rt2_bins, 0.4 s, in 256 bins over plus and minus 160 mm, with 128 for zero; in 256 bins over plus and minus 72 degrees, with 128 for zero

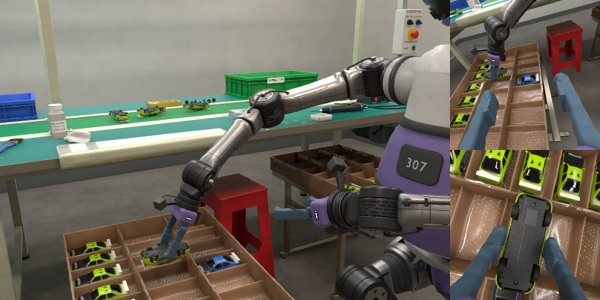R 699 -311 545, 47 -2 -88, -4 -100 0, 50. L 501 -13 731, 9 -93 -35, -100 -9 0, 78. Camera 963 601 1074, -42 -87 -27, -90 44 -2

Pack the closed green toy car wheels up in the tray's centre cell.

0 130 128 93 128 128 128 159 128 128 128 128 128 128 56
